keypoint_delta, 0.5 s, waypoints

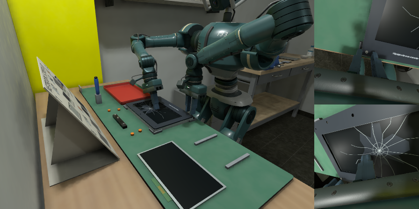R 3 354 756, 23 91 -36, -49 43 76, 0. L 148 337 693, 0 100 0, -54 0 84, 22. Base. Camera 392, 1 41 91, 100 -2 0

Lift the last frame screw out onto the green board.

R500506500500500500500500500 L499514500501500500501500499 B500500500
